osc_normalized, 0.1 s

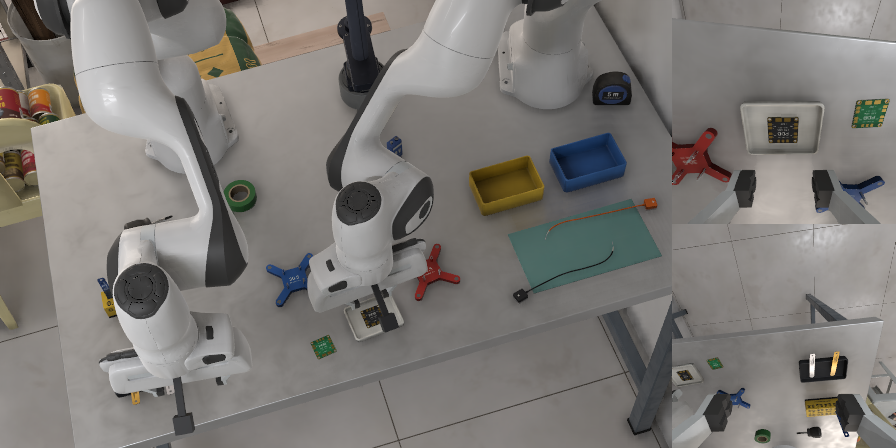R 694 -360 1088, 0 0 -100, 0 -100 0, 80. L 515 -71 928, 1 -1 -100, 20 -98 1, 43. Camera 1377 -111 2466, -55 0 -83, 15 98 -10

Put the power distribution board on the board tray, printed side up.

[0.000, 0.001, 0.000, 0.000, 0.000, 0.000, -1.00, 0.000, 0.002, 0.056, 0.000, 0.000, 0.000, -0.99]
